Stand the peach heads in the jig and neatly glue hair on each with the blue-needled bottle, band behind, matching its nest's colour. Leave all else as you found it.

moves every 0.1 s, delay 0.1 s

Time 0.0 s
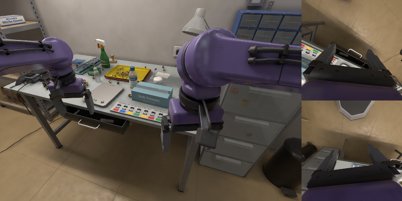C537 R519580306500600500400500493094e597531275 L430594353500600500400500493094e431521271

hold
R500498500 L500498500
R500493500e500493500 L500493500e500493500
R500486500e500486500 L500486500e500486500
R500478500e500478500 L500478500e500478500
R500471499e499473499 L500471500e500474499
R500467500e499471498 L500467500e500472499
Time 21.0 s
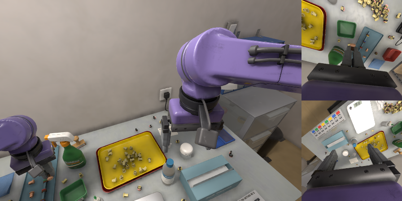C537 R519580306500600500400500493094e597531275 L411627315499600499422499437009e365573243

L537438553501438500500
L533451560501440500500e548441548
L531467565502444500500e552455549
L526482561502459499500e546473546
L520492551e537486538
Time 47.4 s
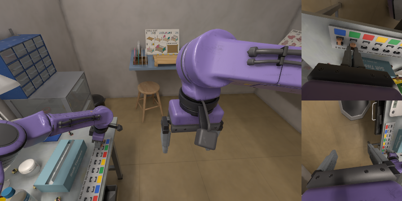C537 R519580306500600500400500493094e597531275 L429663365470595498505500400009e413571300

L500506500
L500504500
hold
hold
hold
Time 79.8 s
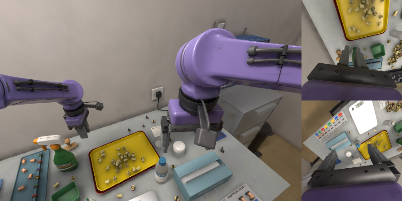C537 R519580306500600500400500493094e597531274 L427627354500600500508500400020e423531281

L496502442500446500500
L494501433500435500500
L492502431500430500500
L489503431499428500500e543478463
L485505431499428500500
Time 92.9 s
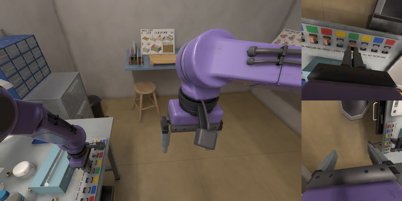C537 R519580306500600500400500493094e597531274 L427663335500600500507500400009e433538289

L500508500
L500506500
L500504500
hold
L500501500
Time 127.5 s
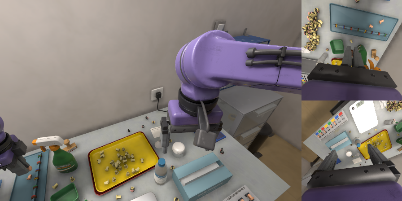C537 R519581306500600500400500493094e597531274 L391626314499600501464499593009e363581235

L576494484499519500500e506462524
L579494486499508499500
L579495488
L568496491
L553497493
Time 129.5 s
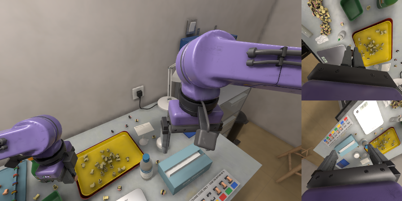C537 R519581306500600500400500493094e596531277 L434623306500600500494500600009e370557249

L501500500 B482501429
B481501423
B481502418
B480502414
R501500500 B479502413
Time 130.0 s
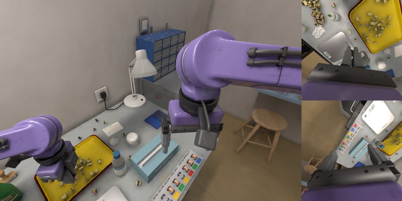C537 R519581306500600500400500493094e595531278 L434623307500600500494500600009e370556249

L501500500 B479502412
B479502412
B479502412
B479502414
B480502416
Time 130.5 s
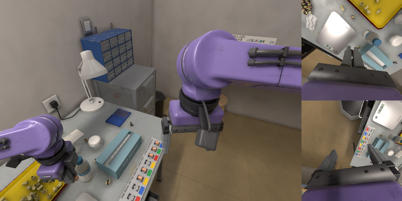C537 R519581306500600500400500493094e595531278 L434623307500600500494500600009e370556249

B481502419
B482502424
L499500500 B483502429
B485501436
B486501443
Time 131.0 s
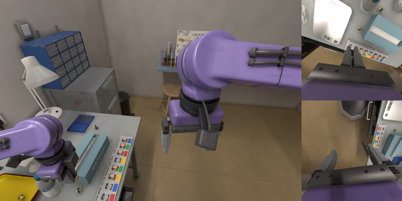C537 R519581306500600500400500493094e595531277 L434623307500600500494500600009e370556250

R499500500 B488501450
L499500500 B490501457
R499500500 B493501466
L499500500 B495501475
R498500501 B496501484
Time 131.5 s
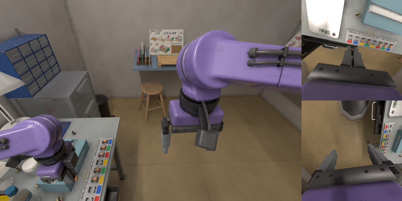C537 R519581306500600500400500493094e596531276 L434623307500600500494500600009e371556251

L499500499
L499500499
hold
hold
hold
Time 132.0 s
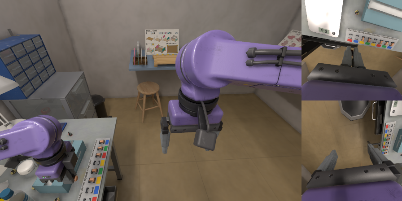C537 R519581306500600500400500493094e597530274 L434623306500600500494500600009e371557252

hold
hold
hold
L500502500 B500500500
L500511499
L499525498
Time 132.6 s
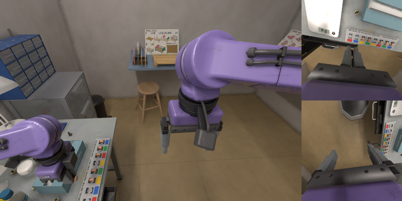C537 R519581306500600500400500493094e597530274 L434623306500600500494500600009e371557251

L498546498
L497564497
L497577497e498523518
L497580496500501500500e500525521
L498570496
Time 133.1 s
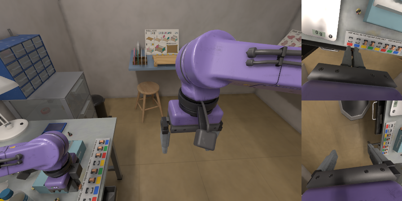C537 R519581306500600500400500493094e597531274 L433641306500600500493500600009e370561255

L498554496
L499533498
hold
L500506499
hold
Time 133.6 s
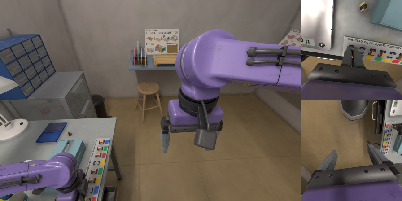C537 R519580306500600500400500493094e597530274 L432661305500600500494500600009e371567262

hold
hold
L500503500
L500507500
L500509500
L500510500
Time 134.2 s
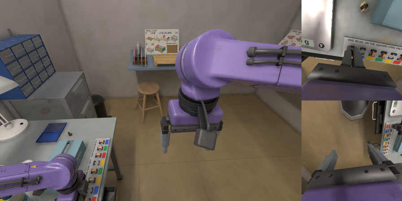C537 R519580306500600500400500493094e597530274 L432662304500600500494500600009e371567262

L499508500
L499507500
L500505500
L500504500
L500504499
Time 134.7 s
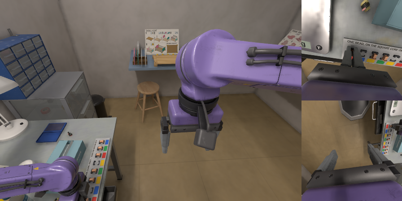C537 R519580306500600500400500493094e597530274 L432665304500600500494500600009e372568263

hold
hold
hold
L500500500500500500511
hold
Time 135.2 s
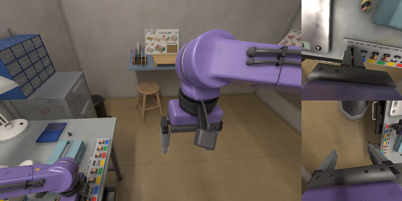C537 R519580306500600500400500493094e596530274 L432666304500600500494500600009e372568264

hold
hold
L500498500
L500491500
L500482500500500500495
L500473500
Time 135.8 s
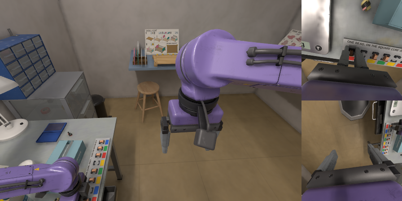C537 R519580306500600500400500493094e597530274 L432665304500600500494500600020e372568263

L500464500e494493483
L500449500e493491478
L500434500e493488474
L500422500e495483473
L500419499e498481476
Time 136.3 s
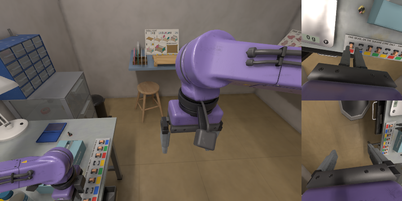C537 R519581306500600500400500493094e597530274 L432650304500600500494500600015e370565256

L500429499e500482481
L500444499e502485488
L500466500
hold
L500494500
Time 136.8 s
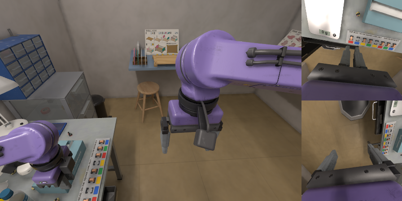C537 R519581306500600500400500493094e597531274 L432624304500600500494500600015e369559249

hold
hold
hold
B500500502
B502500508
B504500517
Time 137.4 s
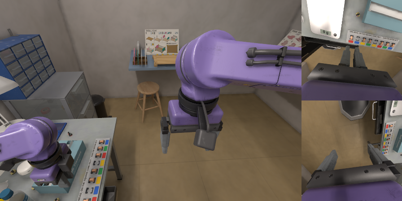C537 R519581306500600500400500493094e597530274 L432623304500600500494500600015e369559249

B506500526
B508500535
B510500543
R499500500 B512501552
L499500499 B514501559
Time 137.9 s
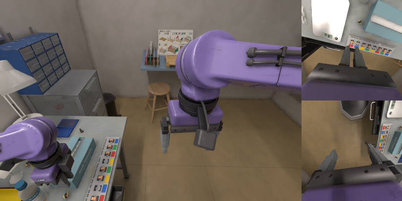C537 R519581306500600500400500493094e597531274 L432623304500600500494500600015e369559249

B516501566
B517501570
B518501576
R499500500 B519501581
B519502585
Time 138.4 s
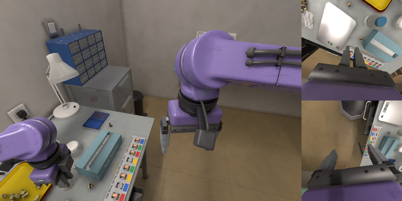C537 R519581306500600500400500493094e596530274 L432623304500600500494500600015e369559248

B520502588
B520502589
B521502588
B521502588
B521502587
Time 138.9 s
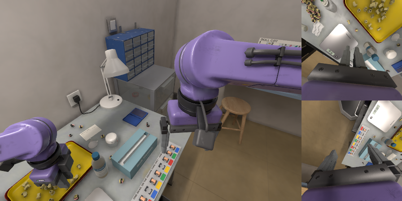C537 R518581306500600500400500493094e596530274 L432623304500600500494500600015e369559248

B519502584
B518502581
B518502577
B517502572
B515501566
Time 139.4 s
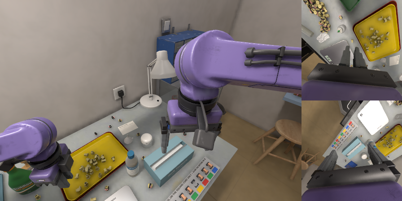C537 R518581306500600500400500493094e596530275 L432623304500600500494500600015e369559249

B513501559
B512501553
B510501545
B508501536
R501500500 L501500501 B506501527
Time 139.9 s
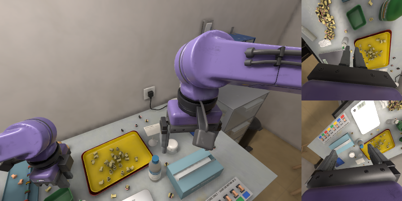C537 R519581306500600500400500493094e596530274 L432623304500600500494500600015e369559249

B504501519
R502499499
hold
hold
hold
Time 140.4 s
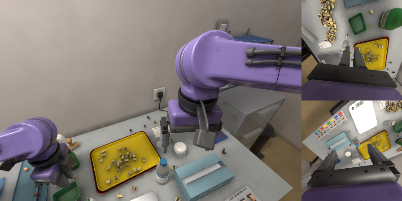C537 R519581306500600500400500493094e597530274 L432623304500600500494500600015e369559249

hold
hold
L493509500 B500500500
L485520499
L470537499
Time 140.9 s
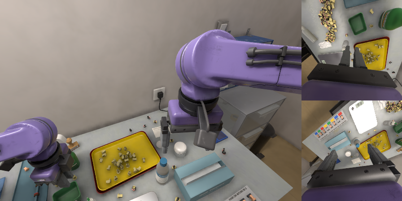C537 R519581306500600500400500493094e597530274 L432623304500600500494500600015e369559249

L457550499
L445556501
L438554502500498500500
L436545506501486497500
L436534510502471493500
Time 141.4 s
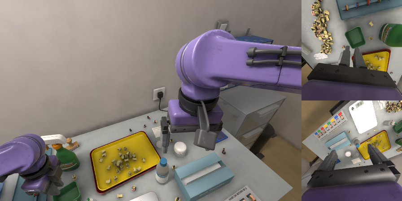C537 R519581306500600500400500493094e597530274 L416641305501600500494500600015e364577239

L440524515505454488500
L443517520507442485500
L446513526510435485500
L447511532513432486500
L447511537516432489500
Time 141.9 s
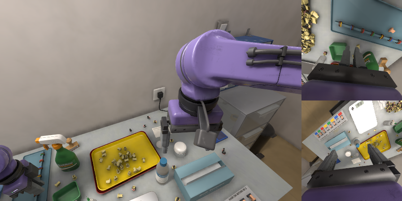C537 R519581306500600500400500493094e597530274 L393651311514599510441500581015e366599223

L446512542519431491500e509522488
L445517545520431495500e506517496
L446521546520434498500e502510507
L455523540516451500500e496496515
L466521532511469501500e492484520
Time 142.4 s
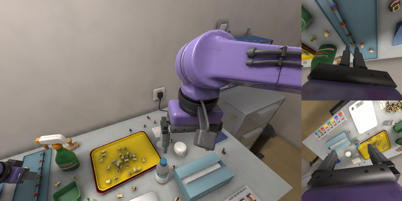C537 R519581306500600500400500493094e597530274 L372657326501591541400500502015e368606220

L479515520e493483516
Le495487510
hold
hold
hold
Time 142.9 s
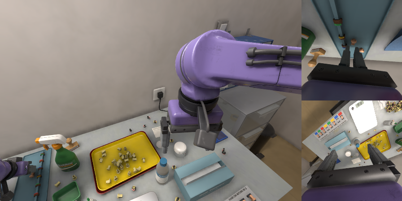C537 R519581306500600500400500493094e597530274 L363663334488587548403500475015e366601225

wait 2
L499503500500499500500
L499507500500498500500e498492503
L499511500e497488505
L499511500e496484506
L499509500500499500500
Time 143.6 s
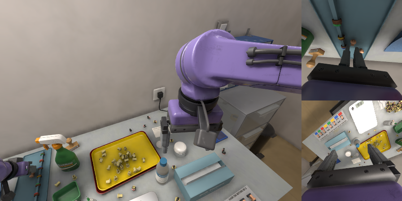C537 R519581306500600500400500493094e597530274 L363665334487587548403500474015e365599226

L500506500
hold
hold
hold
L500500500500500500493
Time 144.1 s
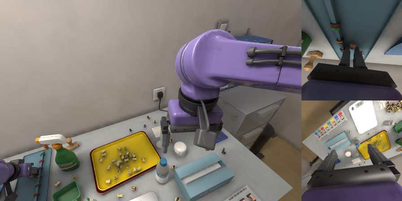C537 R519580306500600500400500493094e597530274 L363667334487587548404500473015e365596228

hold
hold
hold
L500500500500500500497
L500500500500500500505
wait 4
L500495500
L500489500
L500482500
L501478500
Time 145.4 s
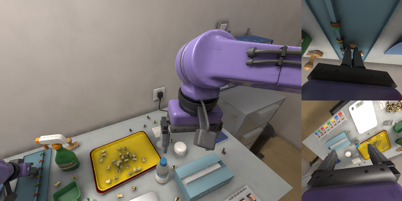C537 R519581306500600500400500493094e597530274 L362666334487587548404500473009e365596227

L501473501
L502467502499500500500
L504453505497500499500
L505438507496500499500
L507427509495500499500
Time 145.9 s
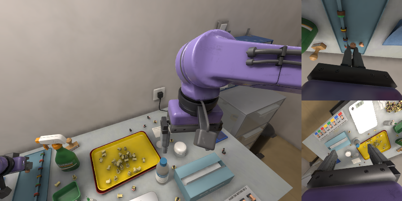C537 R519581306500600500400500493094e597530274 L363655335487587547404500473009e365597226

L509424511493500498500
L515433519488498497500
L522445528482495494500
L531458539477484491500
L541467546475472489500
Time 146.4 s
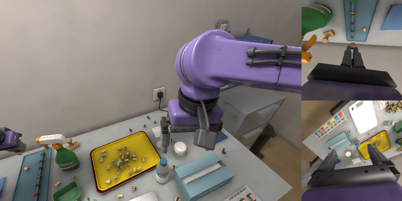C537 R519580306500600500400500493094e597530275 L367629341489593536404500471009e364578238

L553469549477462487500
L562469547481456487500e566456588
L569467539488452490500e560471565
L571466528495450494500
L571469513501450502500
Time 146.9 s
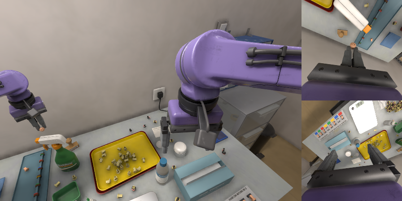C537 R519581306500600500400500493094e596530274 L385616357497600503428500430009e384551272

L570473499505451510500
L566488486506453519500
L562505476506456525500e562458502
L555525470504466528500e566469508
L549539469503477528500e567482513
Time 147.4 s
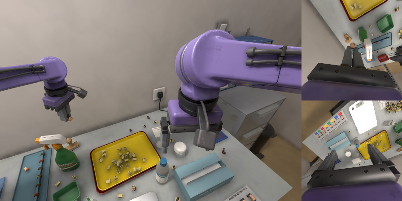C537 R519581306500600500400500493094e596530274 L412608358481598501485499401009e405535278

L539541472501488524500
L530535477500495519500
L519522485
L510512492500500506500
hold
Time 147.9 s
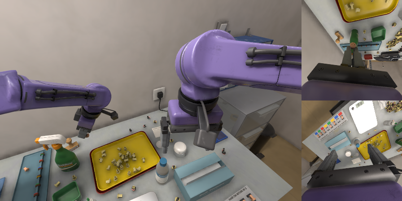C537 R519581306500600500400500493094e596530274 L428621348452588497506500400009e427531282

hold
hold
hold
B500500499
L500499500 B499500494
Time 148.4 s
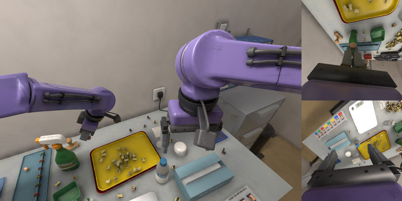C537 R519581306500600500400500493094e596530274 L429623347450587497506500400009e429531283

B496500485
B494500474
L502499499 B492500465
B490500457
B487501449
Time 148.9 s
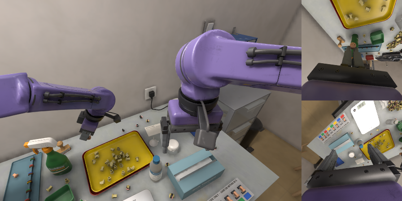C537 R519581306500600500400500493094e596530276 L429623347450587497506500400009e428531282

R501500499 L501500500 B486501442
B484501435
L501499500 B483501430
B481501423
B481501419
